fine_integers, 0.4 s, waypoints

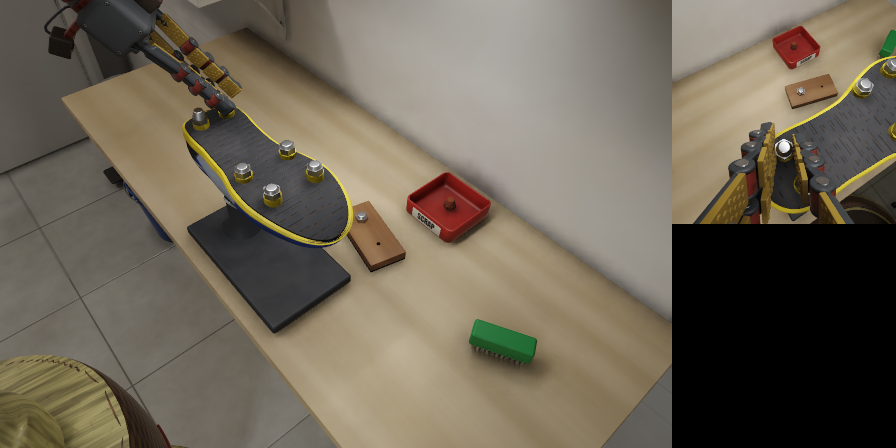R 463 149 245, 52 -26 -81, -44 -90 1, 17. Camera 255 -394 632, 39 54 -75, 81 -59 -1
46330,14909,24488,27848,-6393,8986,1683

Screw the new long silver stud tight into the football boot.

46561,15092,24507,25729,-10644,8374,2700
